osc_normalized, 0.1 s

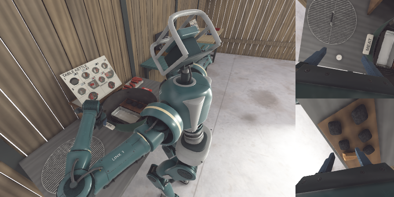R 257 -425 103, -4 -16 -99, 98 -20 -1, 64. L 390 304 301, 30 0 -95, -1 -100 0, 110. Base. Camera -122 529 856, 45 -65 -61, -85 -52 -7

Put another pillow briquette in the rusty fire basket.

[-0.008, -0.014, -0.025, 0.000, 0.000, 0.000, -0.16, 0.000, 0.000, 0.000, 0.000, 0.000, 0.000, -1.00, 0.000, 0.000, 0.000]
